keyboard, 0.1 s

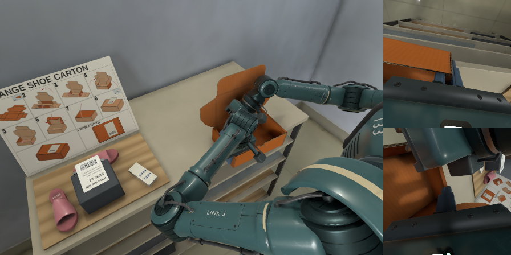R 85 615 536, -62 72 -31, -65 -69 -31, 0. L 109 670 465, -7 99 12, -89 -1 -45, 9. Base. Camera 696, -3 73 68, 100 4 0

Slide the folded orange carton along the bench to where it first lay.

R> d7 r5 w3 i1 l2 L> x9
